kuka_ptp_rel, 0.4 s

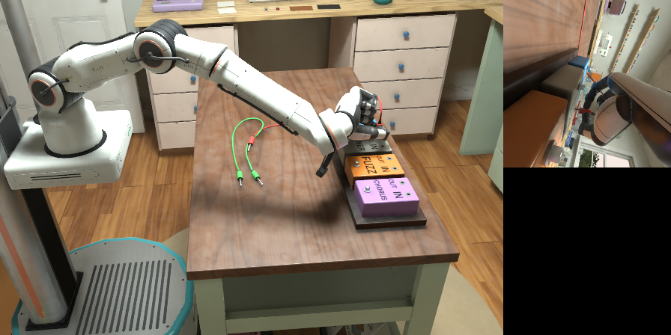R joints 25 62 56 56 86 148, 882 -104 958, 89 24 -39, -23 97 9, 0, tips 25 51 154, 31 80 157, 9 64 89, -14 62 79, -32 59 72. Torso joints 495. Camera 492 -1195 1605, 3 82 -57, 100 -6 -3

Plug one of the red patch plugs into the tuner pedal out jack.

PTP_REL {A1 0.00, A2 -0.04, A3 0.06, A4 0.01, A5 0.00, A6 -0.03}
SET_thumb({thumb_x 1.1, thumb_y 6.4, thumb_z -3.1})
SET_index({index_x 0.3, index_y -5.1, index_z -4.4})
